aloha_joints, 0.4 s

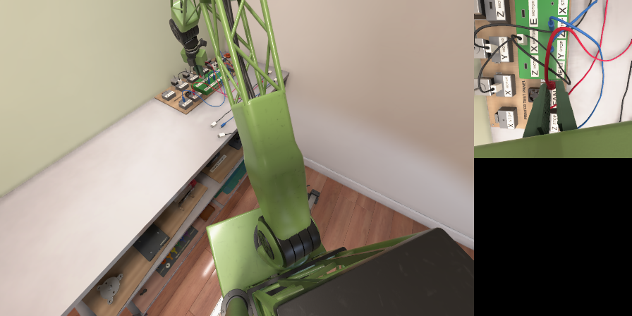R joints -6 36 97 -16 38 57, 909 53 121, 19 -15 -97, -62 -78 0, 11. Torso joints 543. Base. Head -20 55. Camera 8 170 632, 53 -19 -82, -34 -94 0
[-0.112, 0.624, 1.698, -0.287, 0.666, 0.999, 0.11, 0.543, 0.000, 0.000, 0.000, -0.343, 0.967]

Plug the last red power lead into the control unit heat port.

[-0.137, 0.660, 1.809, -0.815, 0.439, 1.449, 0.00, 0.543, 0.000, 0.000, 0.000, -0.341, 0.967]
